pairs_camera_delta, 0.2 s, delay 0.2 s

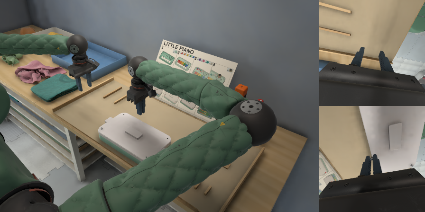R -79 21 1136, -1 81 59, -62 46 -64, 8. L -353 -94 1259, -1 81 59, -63 46 -63, 43. Camera 802, 1 -81 -59

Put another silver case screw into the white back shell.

R: position x=-73 y=-17 z=+40 rotation rx=+0.2 ry=+0.0 rz=+0.1 grip=-1 | L: position x=+0 y=+0 z=+0
